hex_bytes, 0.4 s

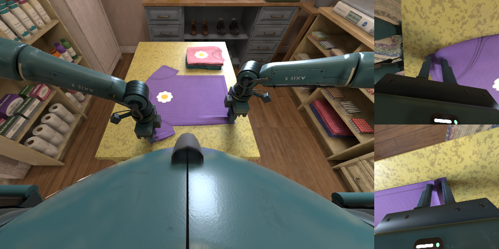R 183 466 353, -1 100 1, 0 1 -100, 26. L -132 466 263, 0 100 -1, 2 1 100, 27. Base. Head 0 56. Camera 1281, 0 83 56, 100 0 0

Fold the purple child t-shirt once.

80A7FD8007EC800800CBD80C7FF8007ED7EC806CE4800800800800800
